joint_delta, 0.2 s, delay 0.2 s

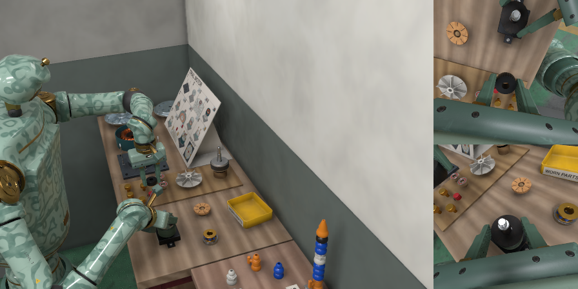R joints 34 32 -33 120 -146 80 -38, 484 -68 77, 35 68 -64, 89 -45 0, 55. L joints 94 19 -79 105 -138 125 149, 445 36 155, 2 1 -100, -96 -29 -2, 35. Torso joints 266. Camera 600 -1172 973, 5 86 -50, 100 -8 -4

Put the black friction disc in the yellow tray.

R531505501518503531519490 L500500500500500500500490
